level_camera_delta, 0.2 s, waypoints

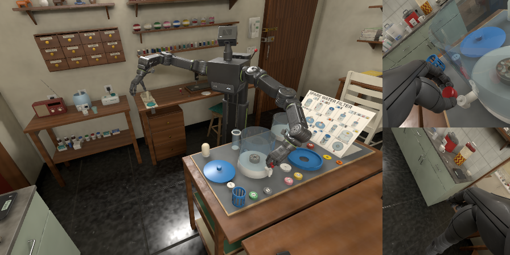R -379 438 1226, -1 100 -1, -62 -1 -78, 81, tips 13 -10 103, 18 89 104, 3 90 105, -11 90 102, -24 88 86. L 359 673 721, -6 99 12, 92 1 39, 17, tips 12 -24 104, 20 -52 105, 5 -54 105, -9 -36 47, -18 -35 43. Base. Camera 1570, -3 52 86, 100 7 0

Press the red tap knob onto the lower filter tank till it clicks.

R501500500 L501516506496500501485t501486496i499505499m499509496r500500500l501501501 B500500500
